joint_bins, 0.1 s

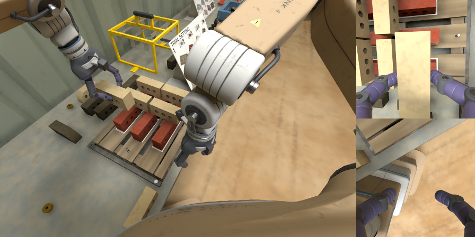R joints 113 9 -105 135 -67 8 -70, 238 -125 189, 0 -1 -100, 24 -97 0, 52, tips 0 -35 146, 0 34 146. L joints 111 -7 -123 42 -66 49 101, 507 63 264, -1 -26 -97, -69 70 -18, 33, tips 0 25 145, 0 -25 146. Torso joints 601. Base. Camera 88 -24 612, 57 -19 -80, -31 -95 0

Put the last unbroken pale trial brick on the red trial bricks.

121 119 128 114 129 132 142 106 128 128 128 128 128 128 125 129 130 130 129 123 128 38 128 128 128 128 128 128 128 128 128 128
